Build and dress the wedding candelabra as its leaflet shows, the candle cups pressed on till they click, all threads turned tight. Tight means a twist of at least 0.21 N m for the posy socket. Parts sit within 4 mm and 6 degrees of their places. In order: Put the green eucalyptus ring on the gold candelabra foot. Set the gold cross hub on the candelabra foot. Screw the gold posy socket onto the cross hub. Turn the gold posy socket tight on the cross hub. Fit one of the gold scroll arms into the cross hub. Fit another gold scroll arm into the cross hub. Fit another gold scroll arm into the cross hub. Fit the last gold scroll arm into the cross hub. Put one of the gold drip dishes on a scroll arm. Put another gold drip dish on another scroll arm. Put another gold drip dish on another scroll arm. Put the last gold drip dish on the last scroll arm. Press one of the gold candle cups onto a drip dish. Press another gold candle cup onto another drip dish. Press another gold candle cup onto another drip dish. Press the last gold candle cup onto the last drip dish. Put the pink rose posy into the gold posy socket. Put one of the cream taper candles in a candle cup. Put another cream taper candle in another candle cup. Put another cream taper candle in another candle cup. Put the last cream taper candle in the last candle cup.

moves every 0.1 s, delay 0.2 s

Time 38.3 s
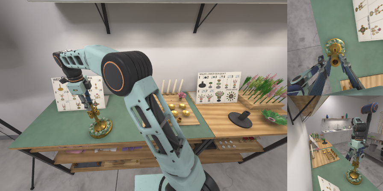C540 R421605356498600501509500600030e493525304

R501503500499559500500
R501503500499558500500
R501503500499559500500e489501490
R501503500499559500500
R501503500499559500500
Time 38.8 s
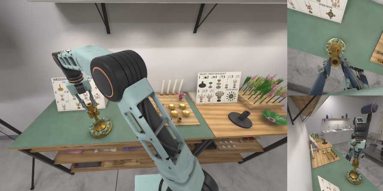C540 R421605356500600502596500529030e488525299

R501503500499558500500
R501503499499557500500
R501503499499558500500
R501503499499559500500
R501503499499559500500
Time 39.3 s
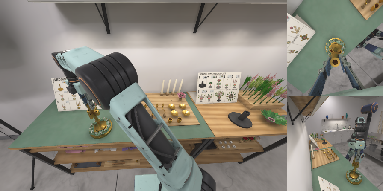C540 R421605356500600501571500429030e484526295

R500503499499558499500
R500503499499558499500
R500503499499550500500
R500503499499540500500
R500503500499524500500
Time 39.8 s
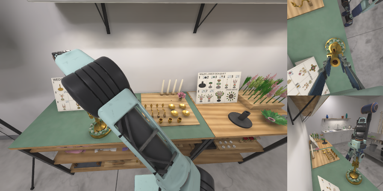C540 R421605355501600500482500402030e480527291

hold
hold
hold
R500504500499500500510
hold
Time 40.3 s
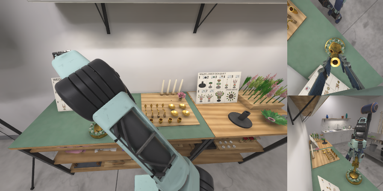C540 R421605355501600500455500411030e480527291

hold
R500500500500500500500
R500499499500487500500
R500500500500464500500
R501500501501448500500
